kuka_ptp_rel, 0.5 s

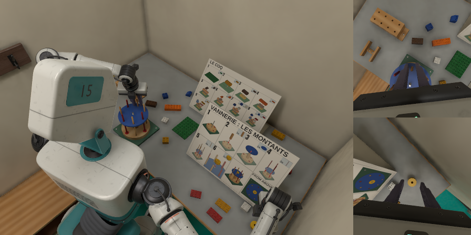R joints 92 121 -86 111 91 -95 61, 198 -590 827, 0 0 -100, -95 -32 0, 56. L joints 130 26 -115 106 -72 78 -84, 464 120 932, 24 11 -96, 41 -91 0, 24. Torso joints 237. Base. Camera -184 -427 1812, 57 28 -77, 45 -89 0

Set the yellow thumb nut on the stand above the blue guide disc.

R: PTP_REL {A1 -0.55, A2 0.10, A3 -2.47, A4 0.13, A5 -0.76, A6 2.80, A7 -7.64}
L: PTP_REL {A1 4.68, A2 0.03, A3 2.85, A4 -4.88, A5 5.73, A6 5.99, A7 -4.36}
